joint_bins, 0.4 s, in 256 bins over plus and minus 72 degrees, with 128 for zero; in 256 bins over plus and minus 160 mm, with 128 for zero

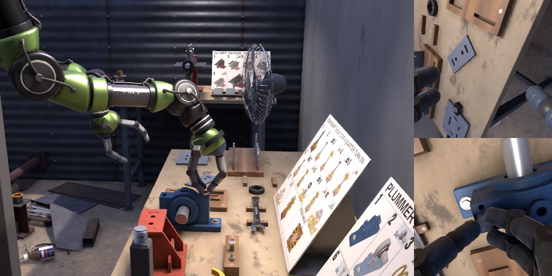R joints -31 11 73 -30 -57 -128, 523 -7 917, -3 0 -100, -98 19 3, 4, tips 0 -11 145, 12 10 147, -12 10 146. L joints 3 -42 116 1 -68 10, 282 244 938, 70 14 -70, -68 -19 -71, 80, tips 0 50 145, 12 -48 146, -12 -48 146. Torso joints 839. Base. Camera 599 -1113 1350, -6 96 -27, 100 7 0

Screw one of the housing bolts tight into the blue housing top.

131 127 126 148 138 93 8 128 128 128 128 128 128 128 128 128 128 128 128 128 128 128 162 128 128 128 128 128 128 128 128 128 128 128 128 128
